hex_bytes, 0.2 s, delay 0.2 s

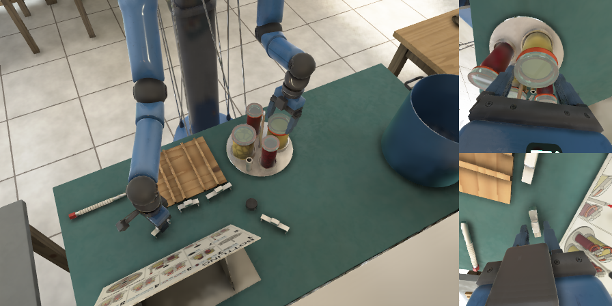R -222 959 377, 1 100 0, 78 0 -63, 32. L 168 877 710, -20 97 -17, 66 0 -75, 82. Base. Camera 1013, 0 83 55, 100 0 0

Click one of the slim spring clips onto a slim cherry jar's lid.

801802818800800800A888048008128008008003AA800800800
